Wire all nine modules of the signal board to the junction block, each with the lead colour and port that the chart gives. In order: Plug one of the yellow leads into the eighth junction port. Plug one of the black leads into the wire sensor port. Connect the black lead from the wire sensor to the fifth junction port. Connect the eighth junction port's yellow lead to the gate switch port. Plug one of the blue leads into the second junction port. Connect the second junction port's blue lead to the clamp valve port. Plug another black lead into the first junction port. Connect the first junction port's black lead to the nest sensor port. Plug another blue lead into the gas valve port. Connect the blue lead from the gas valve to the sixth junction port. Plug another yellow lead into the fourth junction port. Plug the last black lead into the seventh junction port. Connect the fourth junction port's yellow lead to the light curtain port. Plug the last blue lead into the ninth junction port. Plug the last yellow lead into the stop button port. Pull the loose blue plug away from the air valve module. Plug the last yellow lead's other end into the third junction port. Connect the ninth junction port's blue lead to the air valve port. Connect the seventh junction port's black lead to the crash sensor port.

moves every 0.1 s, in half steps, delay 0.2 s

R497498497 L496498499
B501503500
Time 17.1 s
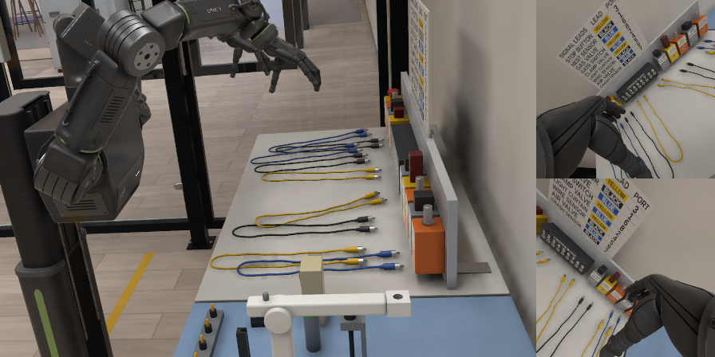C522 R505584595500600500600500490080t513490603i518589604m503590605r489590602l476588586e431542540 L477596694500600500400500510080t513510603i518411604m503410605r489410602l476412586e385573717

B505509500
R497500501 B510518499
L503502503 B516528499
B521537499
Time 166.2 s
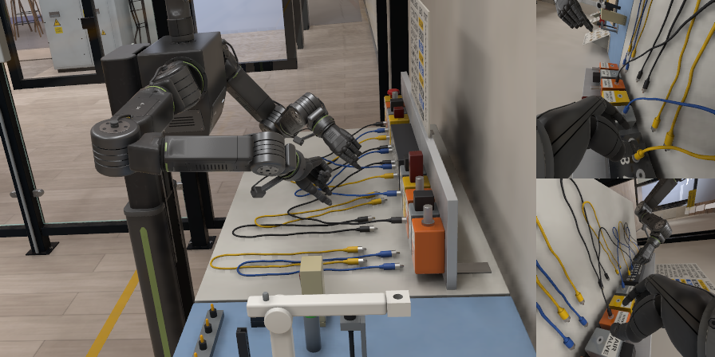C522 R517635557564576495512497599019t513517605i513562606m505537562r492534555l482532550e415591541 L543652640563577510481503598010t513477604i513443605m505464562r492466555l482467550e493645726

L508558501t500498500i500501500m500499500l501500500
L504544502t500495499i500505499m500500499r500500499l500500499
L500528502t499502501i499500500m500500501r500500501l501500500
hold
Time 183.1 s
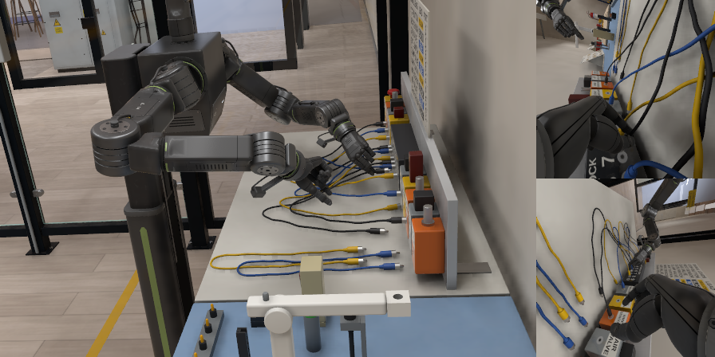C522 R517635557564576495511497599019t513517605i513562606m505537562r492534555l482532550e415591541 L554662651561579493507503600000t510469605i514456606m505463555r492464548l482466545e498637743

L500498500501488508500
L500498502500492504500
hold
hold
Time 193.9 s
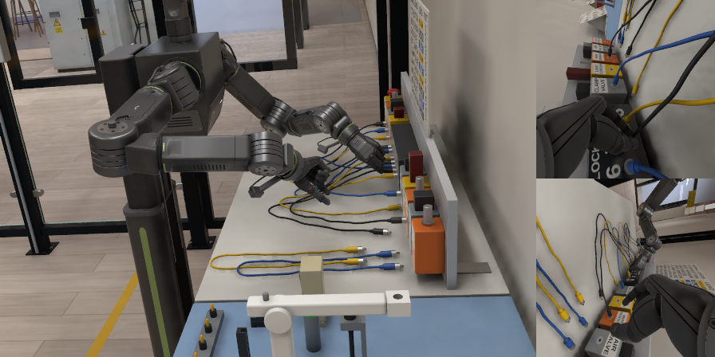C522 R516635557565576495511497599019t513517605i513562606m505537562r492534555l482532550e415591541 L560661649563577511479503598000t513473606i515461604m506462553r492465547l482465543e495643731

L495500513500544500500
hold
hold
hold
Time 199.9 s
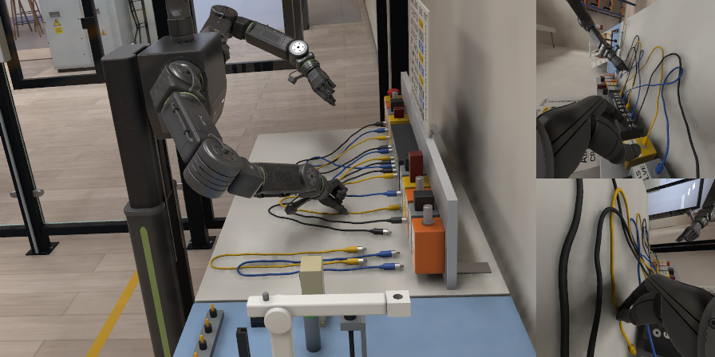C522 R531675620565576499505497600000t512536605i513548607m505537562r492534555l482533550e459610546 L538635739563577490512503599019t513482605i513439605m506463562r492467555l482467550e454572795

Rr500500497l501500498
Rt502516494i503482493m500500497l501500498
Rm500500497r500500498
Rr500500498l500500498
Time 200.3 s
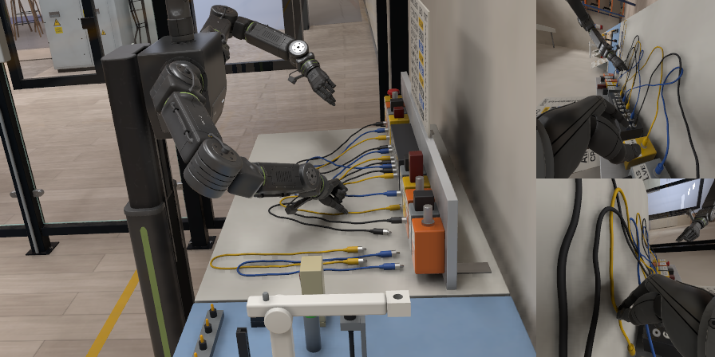C522 R531675620565576499504497600000t513538605i516546606m505537560r492534553l482533548e459609546 L538635739563577490512503599019t513482605i513439605m506463562r492467555l482467550e454572795

Rm500500497r500500498l500500498
Rr500500498
Rm500500498r500500498l500500498
Rm500500498r500500498
Rl500501498
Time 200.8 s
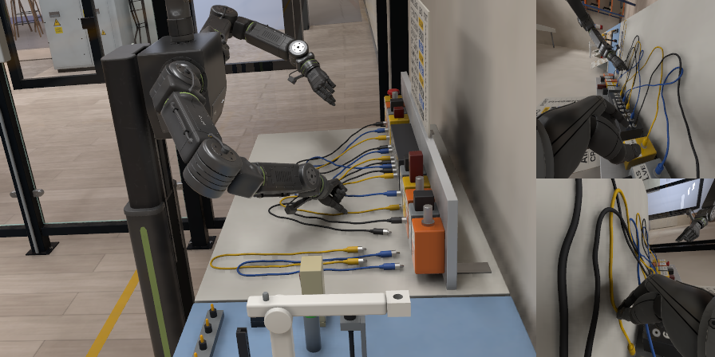C522 R531675620565576499505497600000t513538605i515546606m505537555r492534550l482533545e459610546 L538635739563577490512503599019t513482605i513439605m506463562r492467555l482467550e454572795

Rm500501498r500501498
hold
Rl500501499
R486502498r499501499
R468500500e471510495
R446498502r499501500e449518492
R428500502r500501500e435522493
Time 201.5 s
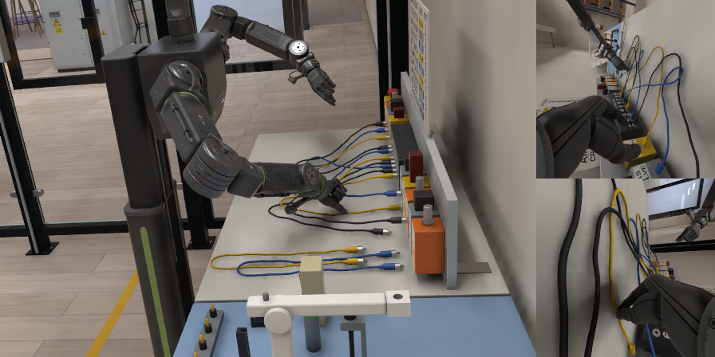C522 R531675620565576499505497600000t513538605i515546606m505538553r492535547l482535543e459610546 L538635739563577490512503599019t513482605i513439605m506463562r492467555l482467550e454572795

R418500505e427520492
R414500504e425514492
R418500505e431510496
R428500504e437506497
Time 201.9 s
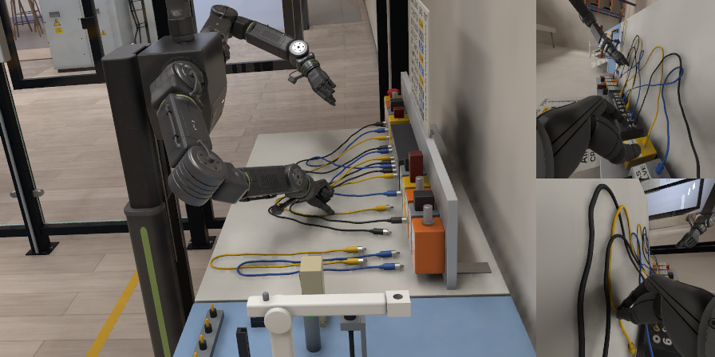C522 R521675621565576499505497600000t513538605i515546606m505538553r491536547l482535543e450612545 L538635739563577490512503599019t513482605i513439605m506463562r492467555l482467550e453572795

R450500504
R472500501
Rt501513495i501484494
Rt501511496i501486495
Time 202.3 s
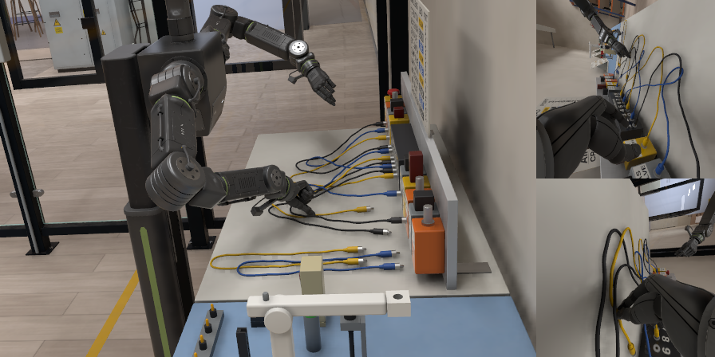C522 R509675622565576499505497600000t513538605i515546606m505538553r492536547l482535543e439614544 L538635739563577490512503599019t513482605i513439605m506463562r492467555l482467550e454572795

Rt500509497i500488496
Rt500507498i500490497m500500501r500500501l500500501
Rt500506498i500492497m500499502
Rt501497500i500502500m500499504r500500503l501498502
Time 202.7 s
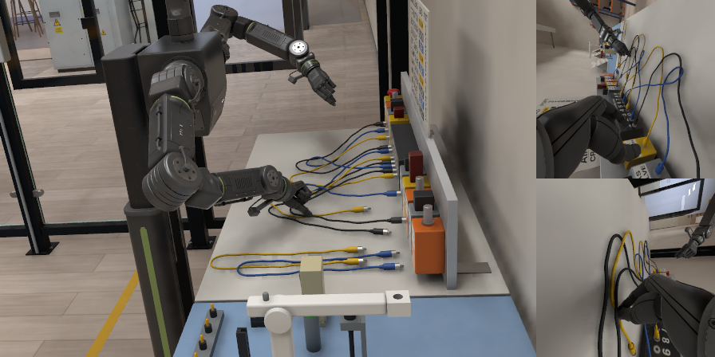C522 R508675622565576499505497600000t513537605i515545606m505538553r492536547l482535543e438614544 L538635739563577490512503599019t513482605i513439605m506463562r492467555l482467550e454572795

Rt501487500i499515501m500500505r500499503l500499503
Rt502485500i499518501m500500505r500498506l501498505
Rt501482499i498520500m500500505
Rt500489499i499509498m500500502r500499504l500499503
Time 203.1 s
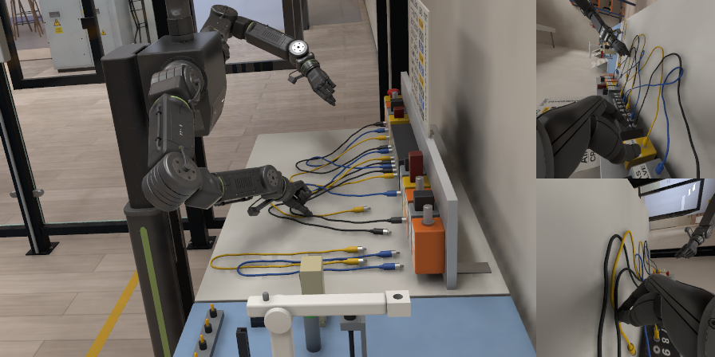C522 R508675622565576499505497600000t512533605i514546606m505537556r492535550l482534545e438614544 L538635739563577490512503599019t513482605i513439605m506463562r492467555l482467550e454572795

Rt500493499i500502499m500500502
Rt500498500l500500501
Rr500500501
Rm500500501
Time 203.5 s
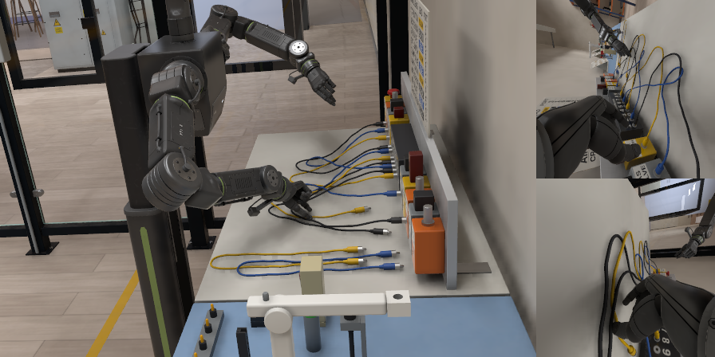C522 R508675622565576499505497600019t513518604i512562605m505537560r492534555l482532549e438614544 L538635739563577490512503599019t513482605i513439605m506463562r492467555l482467550e454572795

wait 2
R498492496
R495476491
R494454483e486466485
R491432475
R490418469
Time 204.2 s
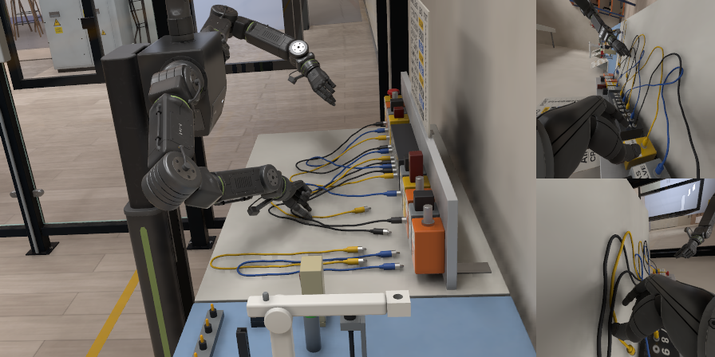C522 R508673621564576499505497600019t513517605i513561605m505537562r492534556l482533550e438613544 L538635739563577490512503599019t513482605i513439605m506463562r492467555l482467550e454572795

R490412463
R490420449500502500500
R492434430500508500500
R493454420500510500500
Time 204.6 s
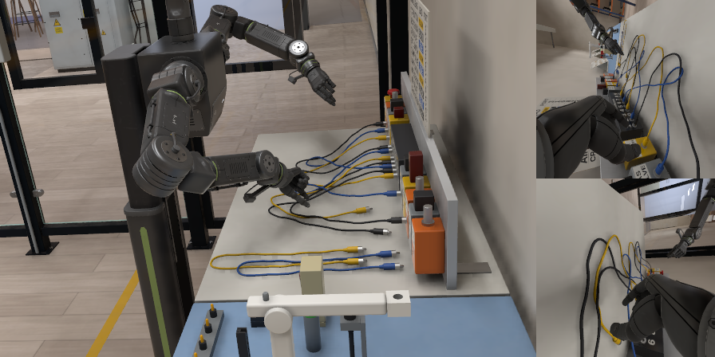C522 R507662617564577499505497600019t513517605i513561605m505537562r492534556l482533550e435601540 L538635739563577490512503599019t513482605i513439605m506463562r492467555l482467550e454572795

R494470426500510500500
R496482444500508500500
R496490466
R498496482
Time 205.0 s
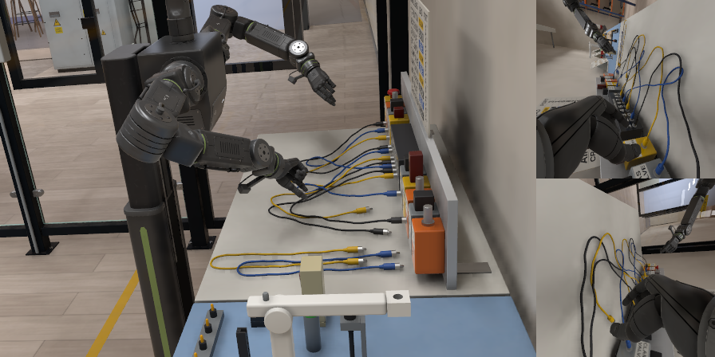C522 R506653605564577496509497600019t513517605i513561605m505537562r492534556l482533550e431582538 L538635739563577490512503599019t513482605i513439605m506463562r492467555l482467550e454572795

hold
hold
hold
R519502510500494500500t500503500i500497500e512526499 Le502500500
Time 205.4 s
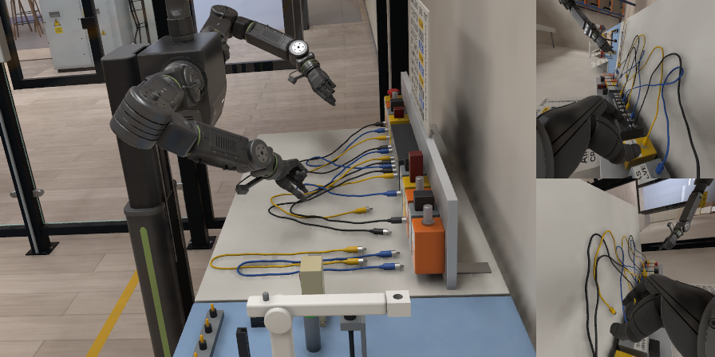C522 R505652601564577495511497599019t513517605i513561605m505537562r492534556l482533550e430577538 L538635739563577490512503599019t513482605i513439605m506463562r492467555l482467550e454572795

R541504522500486500500t500505500i500495500
R571508538500476500500t500501500i500499500
R590510550502466500500t500506499i500494499r500500499
R601510561502460498500t500502500i500498500r500501500
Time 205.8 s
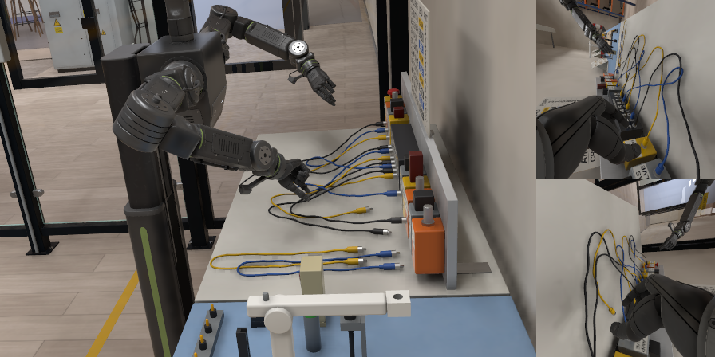C522 R508652602564577496509498600016t513519605i513559606m505537562r492534556l482533550e432581538 L538635739563577490512503599019t513482605i513439605m506463562r492467555l482467550e454572795

R604512567502456498500t500504499i500496499r500500499
R595524562502460498500t500507498i501492498m500500499r500500499l500501499
R582538553502466500500t499500500i500501500m500500501r500500501l500500501
R554548536500478500500r500500501
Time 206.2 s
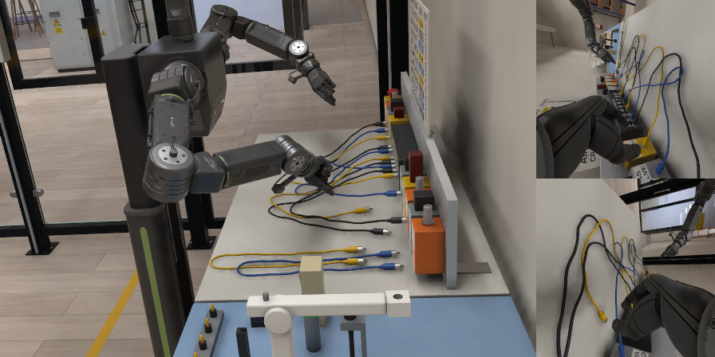C522 R524654611564577509489498599011t513523604i513556605m505537562r492534555l482533550e440611543 L538635739563577490512503599019t513482605i513439605m506463562r492467555l482467550e454572795

R531548521t500496501i499505501
R511538507
R502524502
hold
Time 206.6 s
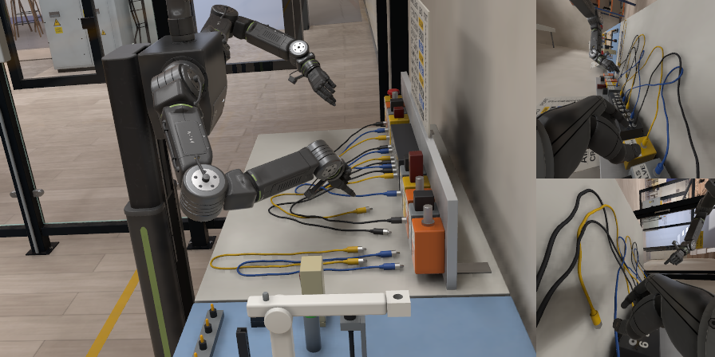C522 R535661618561577519474497596010t512523604i513556605m506537563r492534556l482533550e452625552 L538635739563577490512503599019t513482605i513439605m506463562r492467555l482467550e454572795

hold
hold
R498500498
hold
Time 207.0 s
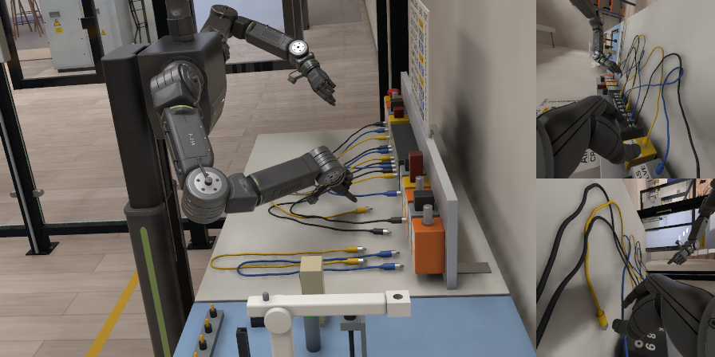C522 R536664619561577519474497596011t513523604i513556605m506537563r492534556l482532550e452627553 L538635739563577490512503599019t513482605i513439605m506463562r492467555l482467550e454572795

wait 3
R498512500500498500500
R500526502
R500540502502496500500
R500544502
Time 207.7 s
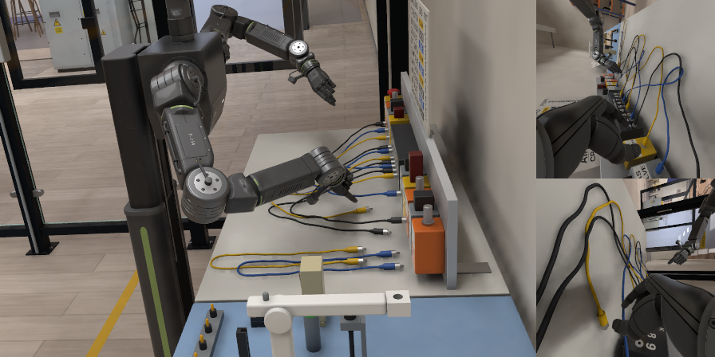C522 R536665618561577519474497596011t513523604i513556605m506537563r492534556l482532550e452627553 L538635739563577490512503599019t513482605i513439605m506463562r492467555l482467550e454572795

R500532500
R498518500
hold
hold
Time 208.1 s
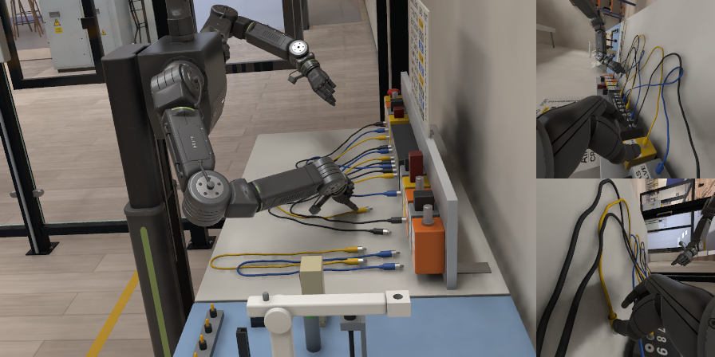C522 R536671619561576521472496596011t513523604i513556605m506537563r492534556l482532550e452629555 L538635739563577490512503599019t513482605i513439605m506463562r492467555l482467550e454572795

hold
R500510498t500502500i500498500
R500520498t500505500i500496500
R500520500
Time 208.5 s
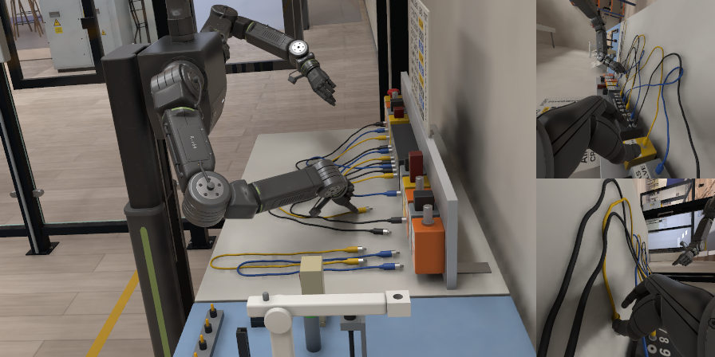C522 R536672619561576521472497596011t513523604i513556605m506537563r492534556l482532550e452630556 L538635739563577490512503599019t513482605i513439605m506463562r492467555l482467550e454572795

R498512500i500496500
Rt500503500i501496500
Rt500503500i500496500
Rt501504500i501496500
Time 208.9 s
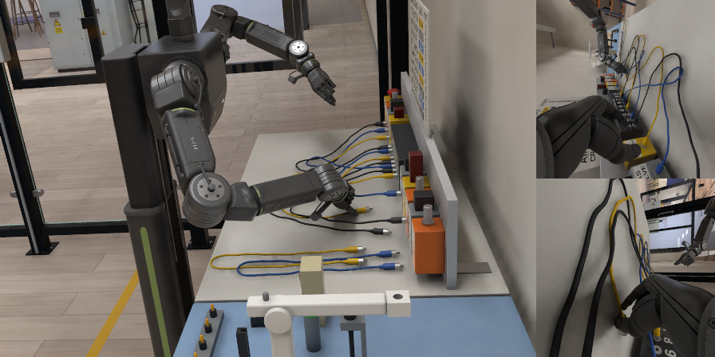C522 R536675619561576521472497596004t512527604i513552605m506537563r492534556l482532550e452631557 L538635739563577490512503599019t513482605i513439605m506463562r492467555l482467550e454572795

Rt501504500i501495500
Rt501504500i501495500
Rt501504500i501494499
Rt501502500i501495499
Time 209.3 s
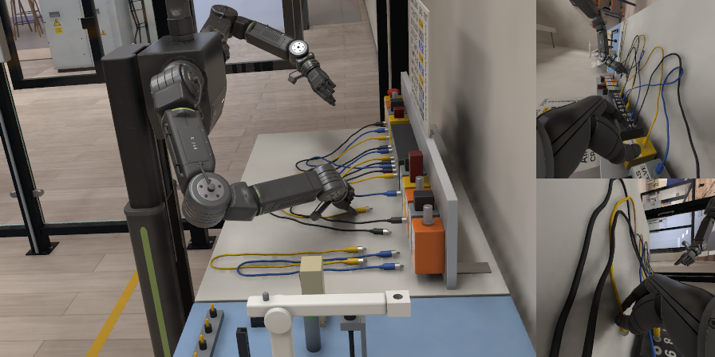C522 R536675619561576521472496596000t512530604i513549606m506537563r492534556l482532550e452631557 L538635739563577490512503599019t513482605i513439605m506463562r492467555l482467550e454572795

Rt501508498i501490497m500500498r500500499l501500499
R489500495t502513495i503485494m500500497r500500497l501500498
R469500493t502515495i503483494
R447496490m500500497l501500498
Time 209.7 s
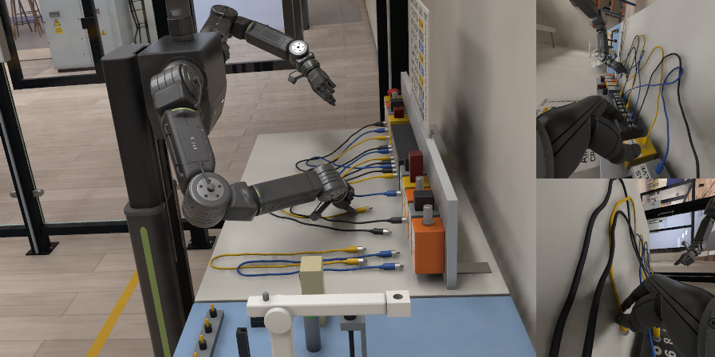C522 R536675619561576521472496596000t512531605i513547606m506537562r492534555l482532550e452631557 L538635739563577490512503599019t513482605i513439605m506463562r492467555l482467550e454572795

R428492486t501514495m500500497r500500498l501500498
R432472486t501515494r500500498
R451438489
R475408491500500500500i499485493m500500497r500500498l500500498
